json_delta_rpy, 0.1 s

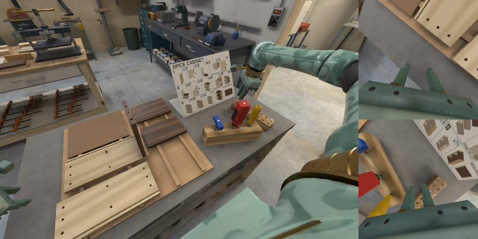R 455 -586 1033, 13 0 -99, 86 -49 11, 18. L 487 328 952, 37 -2 -93, -85 -41 -33, 45. Base. Head -30 45. Camera 119 -41 1429, 61 -35 -71, -50 -87 0

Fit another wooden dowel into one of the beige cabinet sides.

{"right": {"position": {"x": -13.1, "y": -18.1, "z": -7.9}, "rotation": {"roll": 0.0, "pitch": 0.9, "yaw": -0.5}}}
